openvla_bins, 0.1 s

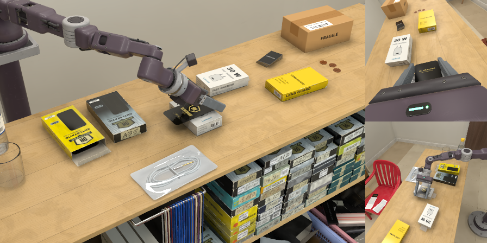R 83 -61 1447, 64 25 72, 55 50 -66, 72. Camera 867, -1 -80 -60

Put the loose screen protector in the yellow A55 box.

126 124 123 128 128 128 146
